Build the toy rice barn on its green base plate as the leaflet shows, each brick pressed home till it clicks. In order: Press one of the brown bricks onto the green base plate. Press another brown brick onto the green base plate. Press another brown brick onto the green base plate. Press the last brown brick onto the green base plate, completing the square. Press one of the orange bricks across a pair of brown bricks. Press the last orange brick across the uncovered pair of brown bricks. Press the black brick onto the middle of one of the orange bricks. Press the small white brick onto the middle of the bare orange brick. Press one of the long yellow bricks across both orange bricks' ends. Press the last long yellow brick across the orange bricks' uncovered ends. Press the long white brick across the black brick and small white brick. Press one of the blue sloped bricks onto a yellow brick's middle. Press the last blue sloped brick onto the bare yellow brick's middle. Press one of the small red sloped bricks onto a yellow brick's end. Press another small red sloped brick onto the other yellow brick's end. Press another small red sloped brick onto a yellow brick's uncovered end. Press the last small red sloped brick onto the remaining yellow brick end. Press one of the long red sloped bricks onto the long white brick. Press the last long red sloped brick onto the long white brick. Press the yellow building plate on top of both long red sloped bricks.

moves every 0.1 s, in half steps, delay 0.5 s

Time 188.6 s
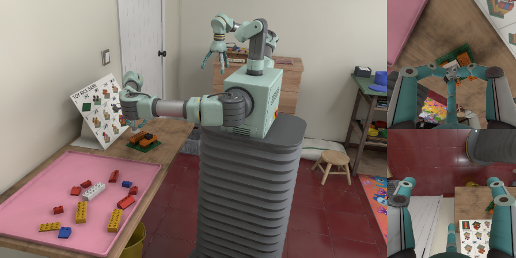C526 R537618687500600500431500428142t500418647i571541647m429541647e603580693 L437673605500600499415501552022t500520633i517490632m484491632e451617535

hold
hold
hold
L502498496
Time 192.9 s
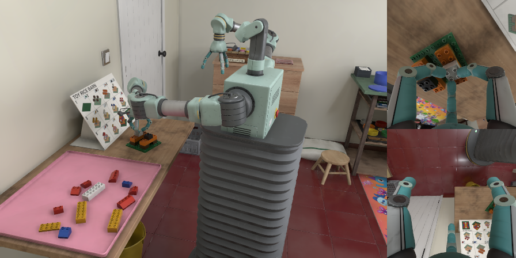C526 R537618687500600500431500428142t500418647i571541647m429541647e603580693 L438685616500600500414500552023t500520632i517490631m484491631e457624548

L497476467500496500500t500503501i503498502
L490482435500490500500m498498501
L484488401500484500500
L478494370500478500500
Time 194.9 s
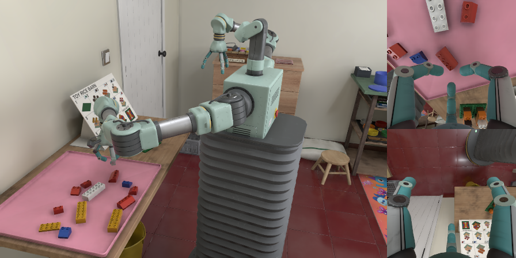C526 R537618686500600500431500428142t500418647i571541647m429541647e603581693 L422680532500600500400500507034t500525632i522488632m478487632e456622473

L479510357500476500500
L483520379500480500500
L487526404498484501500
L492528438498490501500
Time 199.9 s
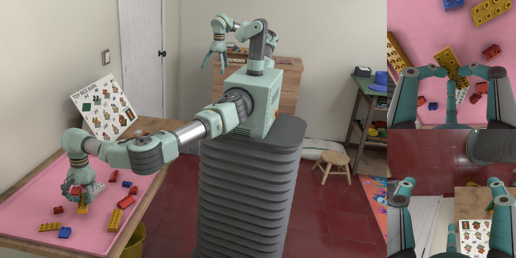C526 R537618686500600500431500428142t500418647i571541647m429541647e603580693 L413686481500600500404500472022t500523633i515491632m485491632e474620446

L532492624502482499500
L532498624502482499500
L533498626502482499500
L532498624500480500500
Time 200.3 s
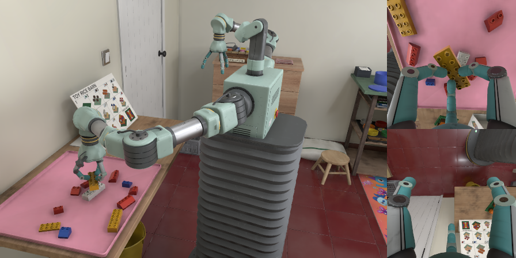C526 R537618686500600500431500428142t500418647i571541647m429541647e603580693 L418675501500600500407500463022t500523633i515491632m485491632e468618452

L532498624500480500500
L532498624500482500500
L532498624500482500500
L534498623500482500500
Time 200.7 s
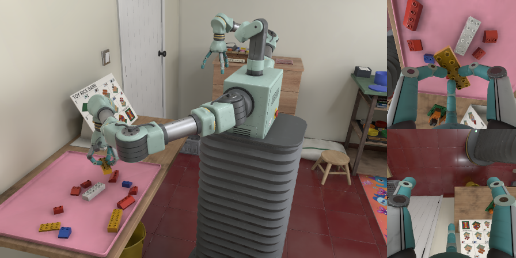C526 R537618686500600500431500428142t500418647i571541647m429541647e603580693 L423673522500600500412500453022t500523633i515491632m485491632e461620463

L534498623502480499500
L534496623503482500500
L531496622503482500500
L531498622500482500500
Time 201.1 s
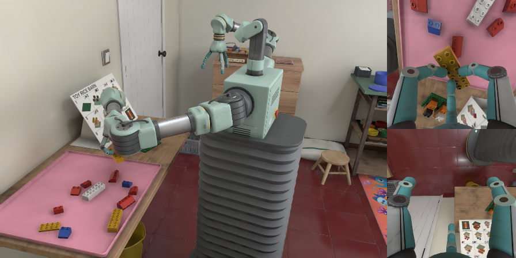C526 R537618686500600500431500428142t500418647i571541647m429541647e603580693 L429673544500600499418500443022t500523633i515491632m485491632e454623479

L531498622500482500500
L532498624500482500500
L534496623501482502500
L533496621501480502500
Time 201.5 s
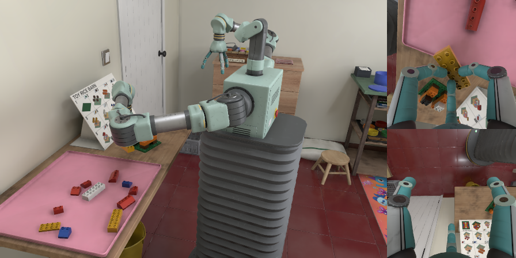C526 R537618687500600500431500428142t500418647i571541647m429541647e603581693 L434673562500600499424500435022t500523633i515491632m485491632e449625497

L531496620501482502500
L531498615500482500500
L526500603500484500500
L523506583503486500500
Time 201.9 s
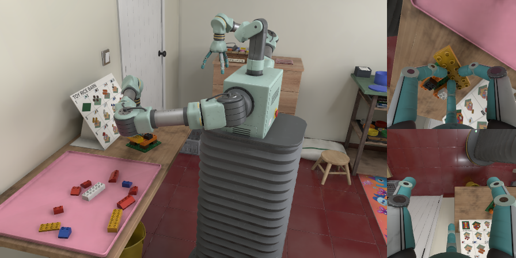C526 R537618687500600500431500428142t500418647i571541647m429541647e603581693 L440673587501600499432500427022t500523633i515491632m485491632e449625518

L517512558503490500500
L510516533
L505516514
L502510503
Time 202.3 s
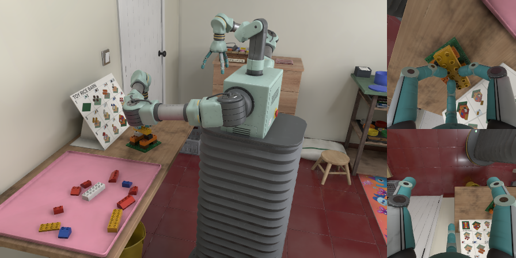C526 R537618687500600500431500428142t500418647i571541647m429541647e603580693 L446673608500600499441500420022t500523633i515491632m485491632e453625539

L502504499
hold
hold
Li494504497
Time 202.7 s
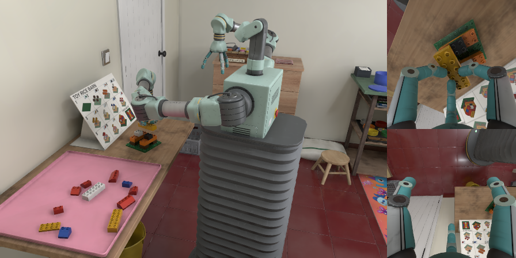C526 R537618687500600500431500428142t500418647i571541647m429541647e603580693 L449675619501600500446500416022t500523633i515491632m485491632e458625550

L502498496
hold
hold
L500500497
L500506497500498500500
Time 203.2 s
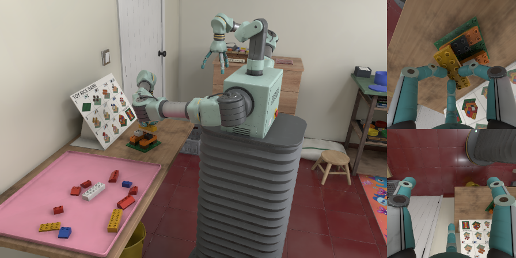C526 R537618687500600500431500428142t500418647i571541647m429541647e603580693 L449677621501600500446500416022t500523633i515491632m485491632e459626551

L500514497500496500500
L500522497
L500524497
L501522494
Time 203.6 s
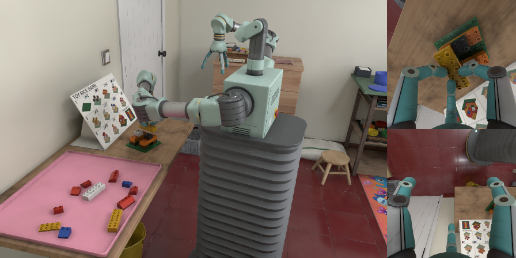C526 R537618687500600500431500428142t500418647i571541647m429541647e603580693 L449677621501600500446500416022t500523633i515491633m485491632e458627551

L501516494
L501510494
L500508497
L500506497
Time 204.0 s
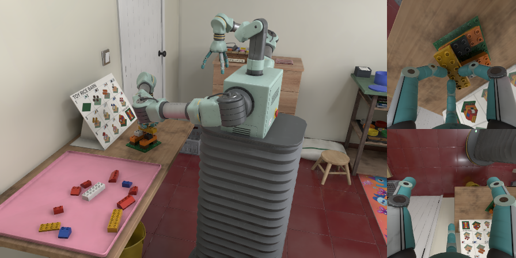C526 R537618687500600500431500428142t500418647i571541647m429541647e603580693 L449680621501600500448500415022t500523633i515491633m485491632e459628551

L500504497
L502502496
hold
Lt500494497i492504495m507504495
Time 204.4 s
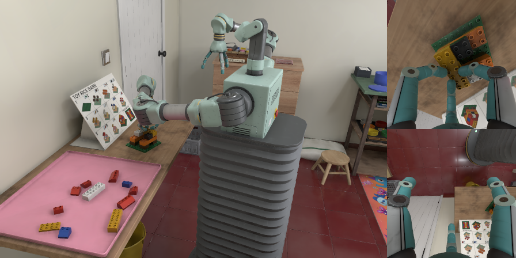C526 R537618687500600500431500428142t500418647i571541647m429541647e603580693 L449683621501600500448500415022t500523633i515491633m485491632e459630551

Li491505494m508505495
Lt500493497
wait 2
L502506496t500491495i488507491m511507492
L502510496t500490495i487508491m512508492
L502518496m512508491e502502506
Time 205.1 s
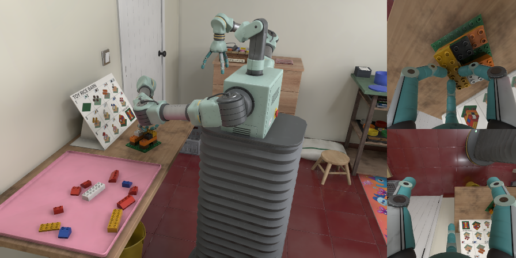C526 R537618687500600500431500428142t500418647i571541647m429541647e603580693 L449684621500600500448500415022t500523633i515491633m485491632e459631551

L502524496e502504503
L502530496e502504503
L502534496e504512502
L502532496e504510502
L502534496e504512502
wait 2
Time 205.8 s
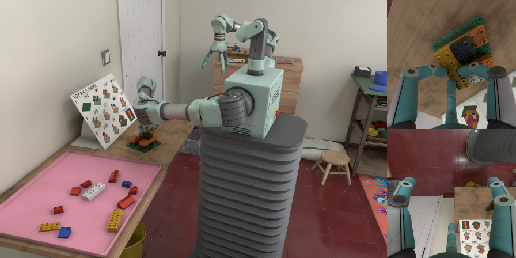C526 R537618686500600500431500428142t500418647i571541647m429541647e603580693 L449684621500600500448500415022t500523632i515491633m485491632e459630551

hold
L502520496
L502508496t500492497i490505495m510505495
L502500496t500497499i496502498m504502498
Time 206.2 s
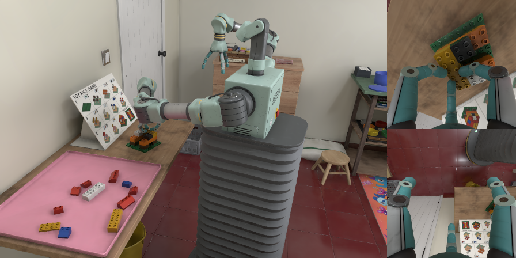C526 R537618686500600500431500428142t500418647i571541647m429541647e603580693 L449685621500600500448500415023t500524631i516492631m485491631e459629551

L502496496t500501500i501500500m499500500
L502492496t500502500i501499500m499499500
L502490496t500500499i500500499m500500499
L502486496t500501500i501499500m499499500
L502482493t500501501i505497501m495497501
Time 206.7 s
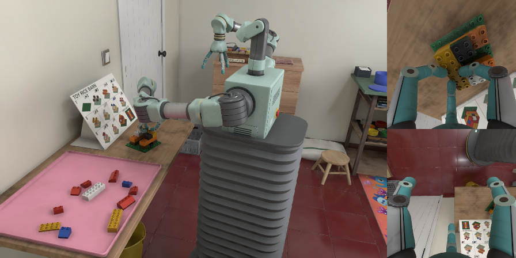C526 R537618687500600500431500428142t500418647i571541647m429541647e603580693 L449685621500600500448500415023t500524631i516492631m485492631e459628551

L501478482500504500500t500500501m494497502
L500476464500506500500t500500501i505497501m495497502
L501480429500514500500m497498501
L501488393500518500500
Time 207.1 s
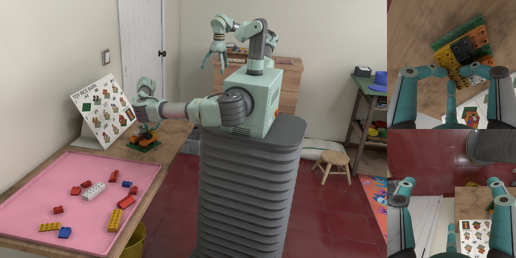C526 R536618687500600500431500428142t500418647i571541647m429541647e603580693 L449685621501600500448500415024t500525631i516491631m485491631e459628551

L499494357500526500500
L499496337500530500500
L498498327500532500500
L500498326500532500500
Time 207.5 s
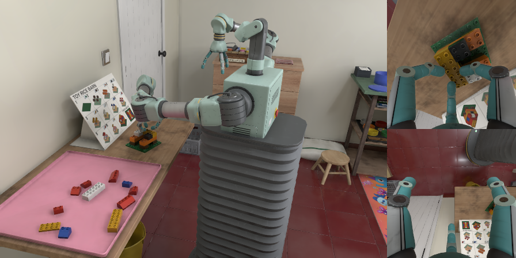C526 R537618687500600500431500428142t500418647i571541647m429541647e603580693 L449682618500600500446500416031t500525632i520489632m480489632e457626548

L500498326499532498500
L501498328499532498500
L498498327499532498500
L500498326500532500500
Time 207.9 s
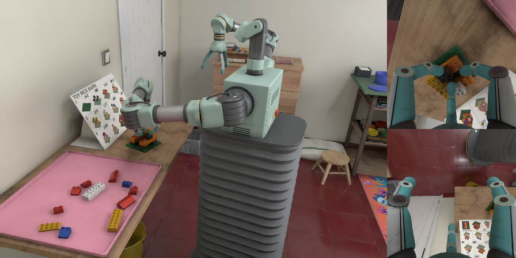C526 R537618687500600500431500428142t500418647i571541647m429541647e603580693 L448680598500600500436500423034t500525632i522488632m479487632e450626527

L497498326500532500500
L500498326499532498500
L500498326497530500500
L500498326499532498500
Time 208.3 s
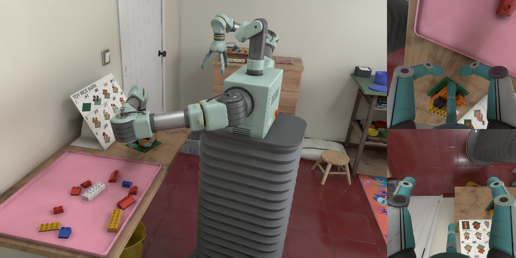C526 R537618687500600500431500428142t500418647i571541647m429541647e603581693 L447680568500600500422500437034t500525632i522488632m479487632e449625498

L498498327500532500500
L498498327500532500500
L498498327498532501500
L498498327498532501500
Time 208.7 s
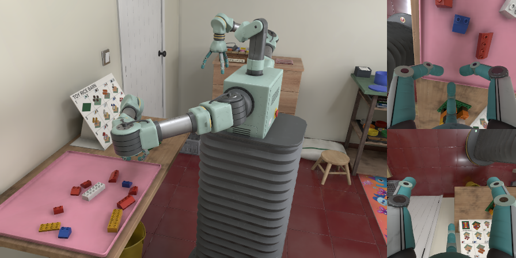C526 R537618686500600500431500428142t500418647i571541647m429541647e603581694 L446680539500600500412500453034t500525632i522488632m479487632e458621469

L500502333498532501500
L501510343500530500500
L500520366500524500500
L500526394500520500500
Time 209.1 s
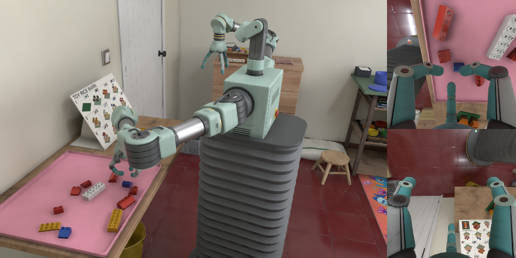C526 R537618686500600500431500428142t500418647i571541647m429541647e603580694 L445680510500600500405500470034t500525632i522488632m479487632e474616446

L500528432
L501524462498508501500
L501516484
L502508496
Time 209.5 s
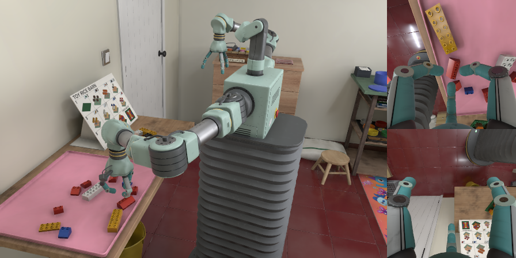C526 R537618686500600500431500428142t500418647i571541647m429541647e603580694 L444681481500600500401500488034t500525632i522488632m479487632e493612431

hold
hold
hold
hold
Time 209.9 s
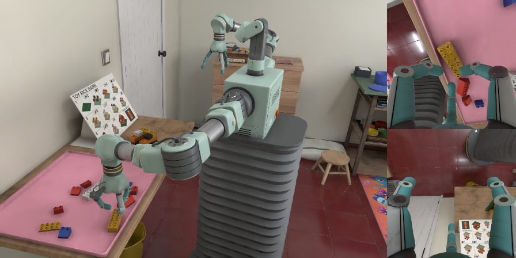C526 R537618686500600500431500428142t500418647i571541647m429541647e603580694 L443686467500600500400500497034t500525632i522488632m479487632e500611427

hold
hold
hold
L502504499
L501516502
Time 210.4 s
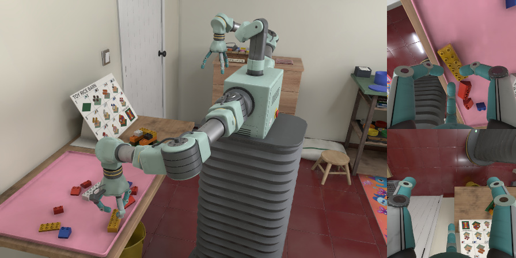C526 R537618686500600500431500428142t500418647i571541647m429541647e603580694 L443687466500600500400500498034t500525632i522488632m479487632e500611427

L501528502
L502534503
L503532500
L503522500
L503512500t500494500i496502500m504503500
L503504500
hold
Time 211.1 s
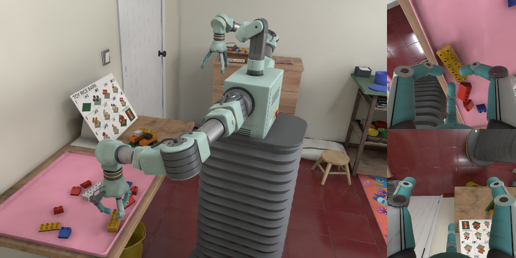C526 R537618686500600500431500428142t500418647i571541647m429541647e603580693 L443690466500600500400500498034t500525632i522488632m479487632e499611428

Lt500501499i496502500m504503500
Lt500501499i496502500m504503500
Li496502500m504503500
Li496502500m504503500
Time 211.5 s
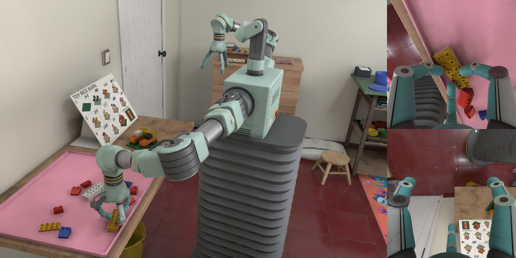C526 R536618686500600500431500428142t500418647i571541647m429541647e603580694 L443694466500600500400500498032t500524632i521488632m479488632e498612428

Li499501500m499500500
Lt500497499i498502498m503501498
Lt500495498i496502497m505502497
Li496503497m505503497
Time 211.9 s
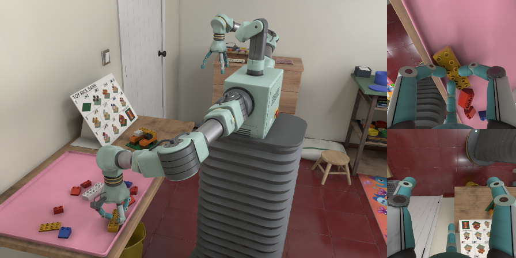C526 R537618686500600500431500428142t500418647i571541647m429541647e603580693 L443695466500600500400500498024t500523633i516490632m484491632e498612428

Lt500494498i494504497m506504497
Lt500494497i494504496m507504496
Lt500493497i493505496
Li492505495m508505495
hold
L502494499
L502486499
L501472504500502500500
L501456512500506500500
L500442536500516500500
L498432567500530500500
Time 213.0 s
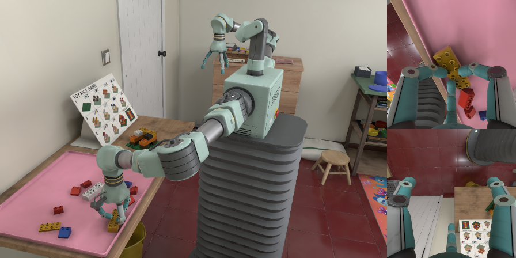C526 R537618686500600500431500428142t500418647i571541647m429541647e603580694 L443695466500600500400500498022t500523633i515491633m485491633e498612428

L494428608500548500500
L492430640500562500500
L491438663500572500500
L493450672500576500500
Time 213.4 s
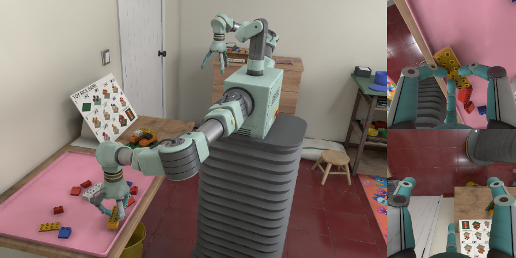C526 R537618686500600500431500428142t500418647i571541647m429541647e603580693 L443690467500600500400500500022t500523633i515491633m485491633e498612428

L494464673500578500500
L493480672500580500500e381508617
L493490672500580500500e386502628
L492496673500578500500e393498643
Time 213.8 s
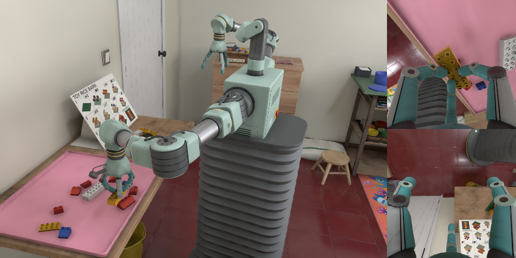C526 R537618686500600500431500428142t500418647i571541647m429541647e603580693 L442679486500600500404500528022t500523633i515491633m485491633e491613432

L492498673500578500500
L493498674502578499500
L494496673502578499500t500492496
L493498672503578500500
